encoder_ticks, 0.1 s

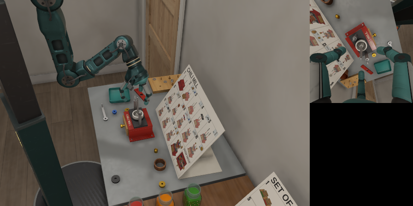R joints 26 -4 130 -31 -98 -140, 312 -178 198, 0 -1 -100, -19 98 -1, 87, tips 0 -52 152, 45 26 153, -45 26 152. Torso joints 830. Base. Camera -202 -985 1025, 45 59 -67, 81 -58 3
2344,2003,3532,1690,934,459,87,0,-52,152,45,26,153,-45,26,152,830,0,0,2048

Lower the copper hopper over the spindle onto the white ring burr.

2304,2050,3531,1691,877,415,88,0,-52,152,45,26,153,-45,26,152,830,0,0,2048
